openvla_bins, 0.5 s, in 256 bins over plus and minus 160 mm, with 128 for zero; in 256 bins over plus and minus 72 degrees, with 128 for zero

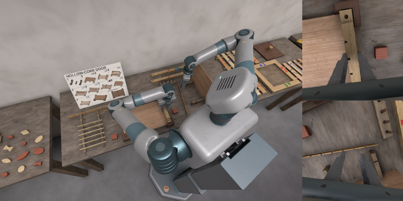R 263 -124 1208, -2 52 85, 18 -84 52, 40. L 104 67 1147, -2 52 85, 94 -27 19, 27. Base. Camera 1904, 2 -52 -85

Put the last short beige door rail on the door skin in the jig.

128 128 128 128 128 128 79 128 137 142 128 128 127 35 128 128 128
